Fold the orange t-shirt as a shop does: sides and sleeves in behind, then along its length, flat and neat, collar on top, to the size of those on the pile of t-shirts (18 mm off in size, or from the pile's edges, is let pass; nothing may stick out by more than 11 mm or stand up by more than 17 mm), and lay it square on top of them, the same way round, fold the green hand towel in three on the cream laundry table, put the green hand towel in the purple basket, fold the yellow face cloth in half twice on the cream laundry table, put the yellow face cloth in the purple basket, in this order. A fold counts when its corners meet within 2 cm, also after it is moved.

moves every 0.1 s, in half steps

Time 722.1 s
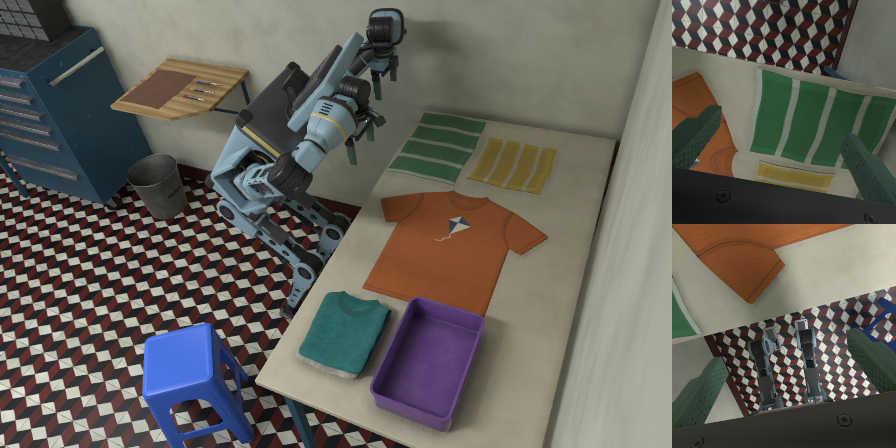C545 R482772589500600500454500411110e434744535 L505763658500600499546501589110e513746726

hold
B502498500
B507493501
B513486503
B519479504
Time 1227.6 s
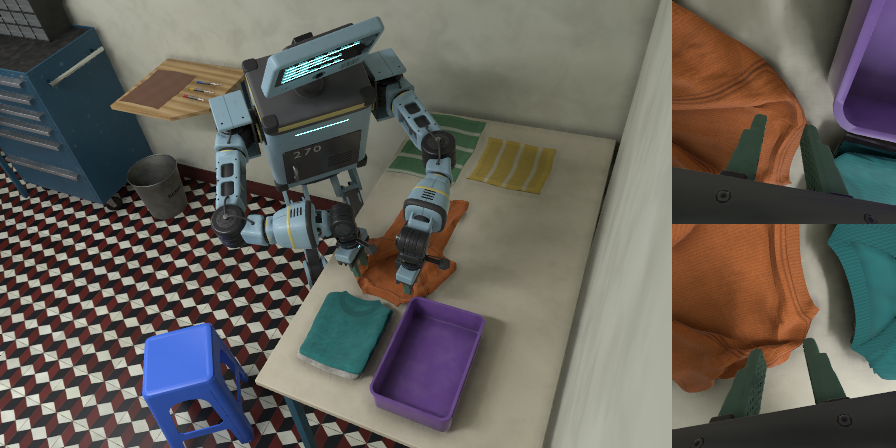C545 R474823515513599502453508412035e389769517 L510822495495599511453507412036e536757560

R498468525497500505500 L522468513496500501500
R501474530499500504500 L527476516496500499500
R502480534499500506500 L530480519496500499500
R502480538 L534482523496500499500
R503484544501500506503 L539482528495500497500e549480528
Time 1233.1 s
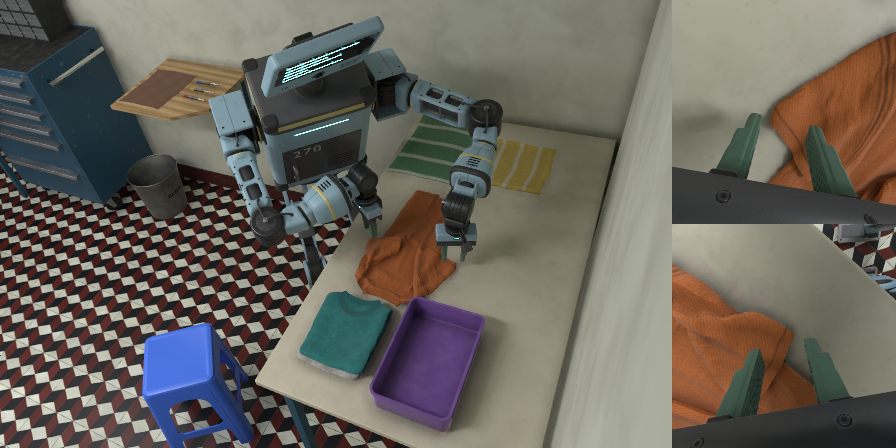C545 R482828558502600495461505592038e412781526 L543828521495600501400495506042e574755590

R500526500498520500500e500510502 L500526500498512502500
R500532500500510500500e498508502 L500532500e495510495
R500536500 L500536500
R500536500 L500534498
R500532500 L500532502
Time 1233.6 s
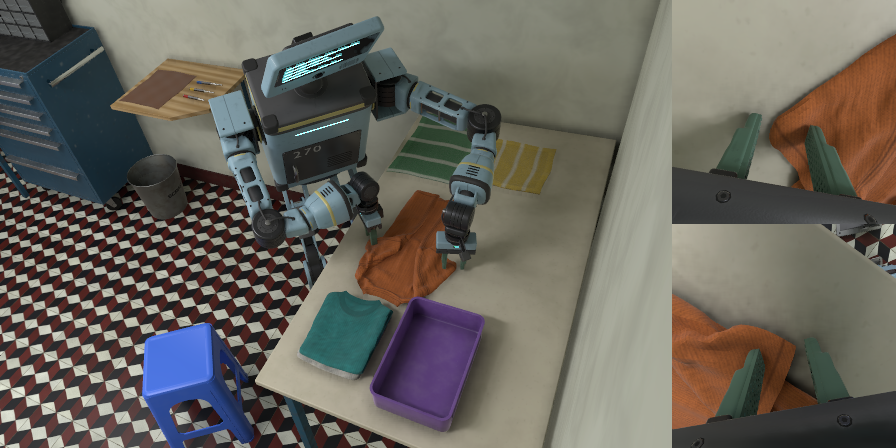C545 R482837558501600495468505594038e411785528 L543837521494600500401494510042e573759589

R500522500 L500522500
R500512500 L500512500
hold
hold
R500504500500500500495 L500502500500500500494
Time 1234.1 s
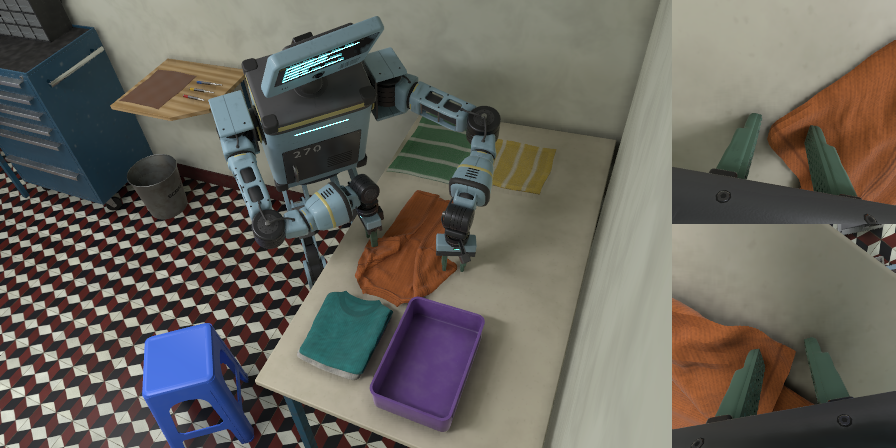C545 R483839558502600495467505594038e411786528 L543839521495600500401495510041e572760589

hold
R500506500500500500495 L500504500500500500494
hold
R498506500500500500493 L500502500500500502494
hold
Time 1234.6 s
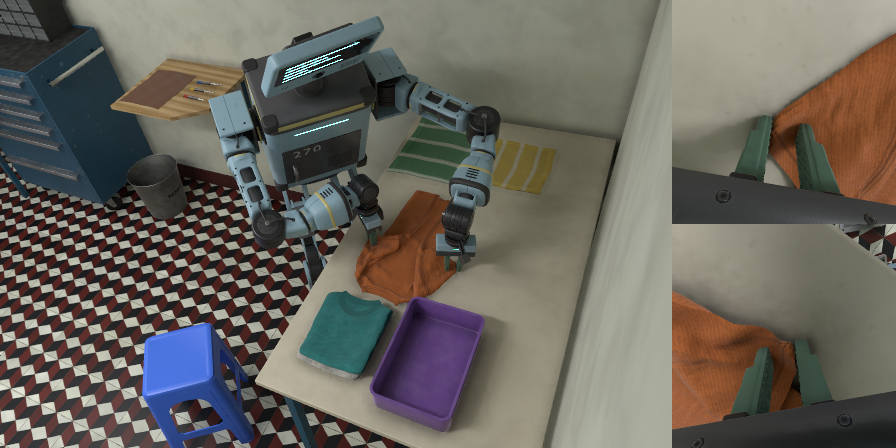C545 R483839558503600494467507594022e411786528 L543839521494600500401494510024e572760589

R498506500498500500495 L502504500500500502494
L502504500500500502500
R498506502500500502495 L502502500500500502494
R498506502500500502500 L502504500500500502500
R498506500498498500494 L502504500500498502494
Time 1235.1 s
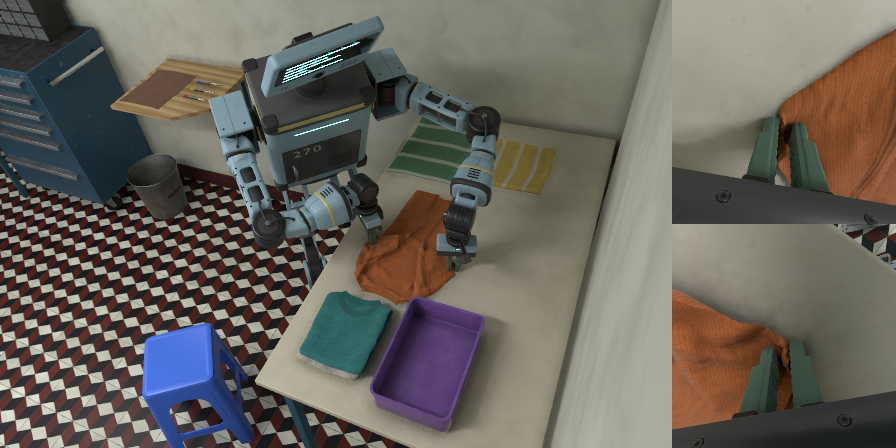C545 R483839558503600492468509594007e411786528 L543839521492600500401492511006e572761589

R498506500498498500494 L502504500500498502494
L502504500502500502500
R498506502498500500500 L502504500502500502500
L502504500500500502500
L502504502500500502500
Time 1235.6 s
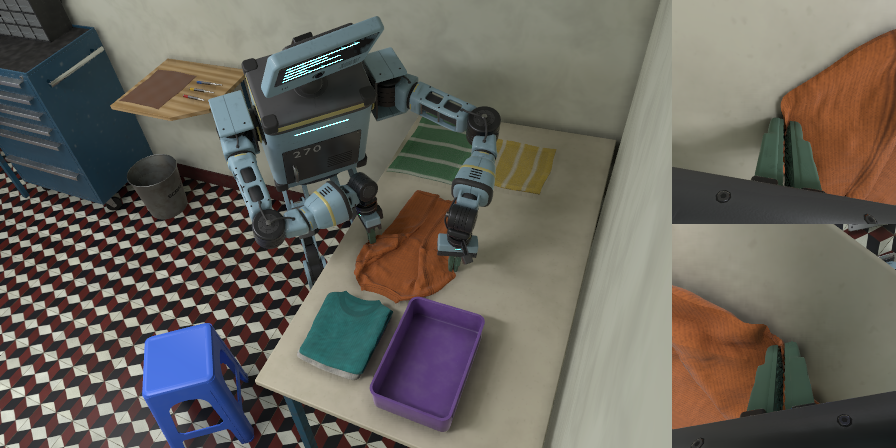C545 R483839558504599490467511594005e411785528 L543839521490599501401490510004e572761589

hold
hold
R498498500 L502494500500500500500
R498488498502498502500 L502486498
R497474494502496502495 L501472496500500502500
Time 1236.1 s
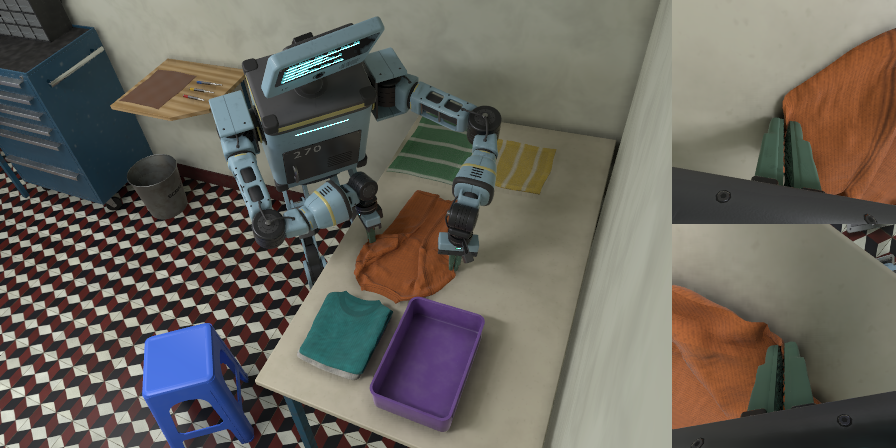C545 R482837557504600491466510594004e411785528 L543837521489599501401489510004e573760589

R497464492502496502500 L501462494501502504500
R497460492502496502500 L500458490
R496456490504494501500 L500458488501502504500
R496456487504492501500 L501460484501502504500
R495458483505492503500 L501464484501502504500
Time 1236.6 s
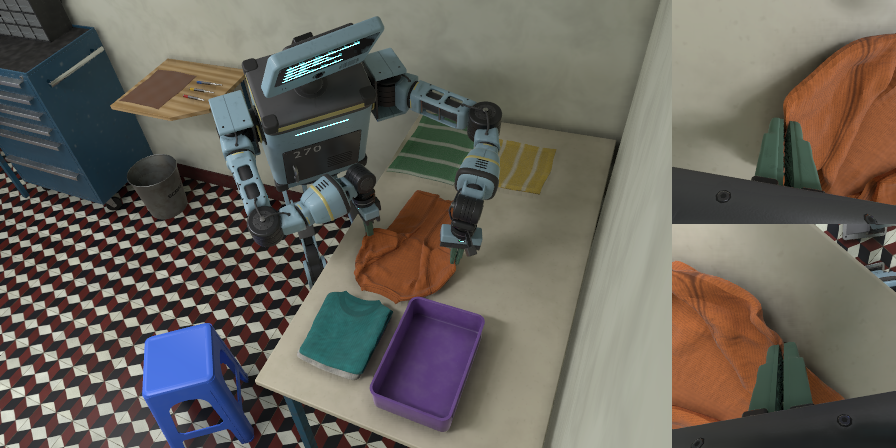C545 R481826554503600494461507592003e410779525 L543826517486599502402486512004e573756589

R495458481505492503500e493462483 L501466480501502504500
R494458479504490501500e492450479 L500466478501502504500
R494458477504490501500e489454482 L500468474501504504500
R494460475505490503500 L500470474
R495462470505490503500 L499472472500502502500
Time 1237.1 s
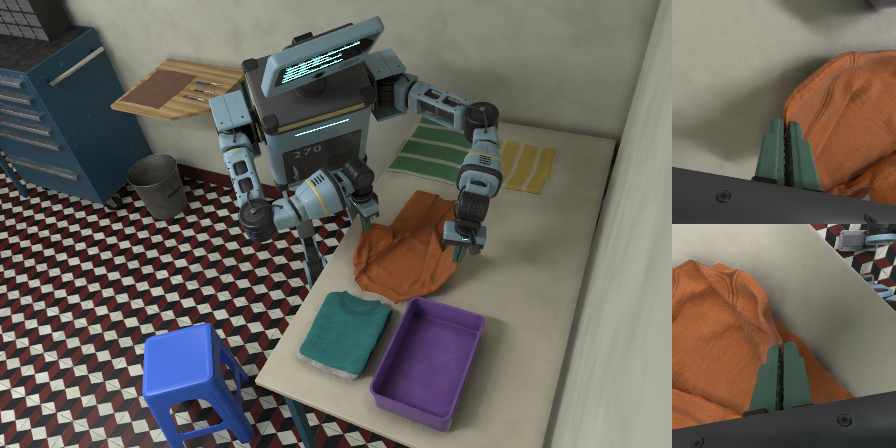C545 R480814548501600498453502588003e408768520 L544817511483598503403483514004e570753584

R497466470504490501500 L500478476501502504500
R501468469502490502500 L500480478501502504500
R505472467502488502500 L501480480500502502500
R507474466500488500500 L501484482500502502500
R509478468500490500500 L502488486500502502500
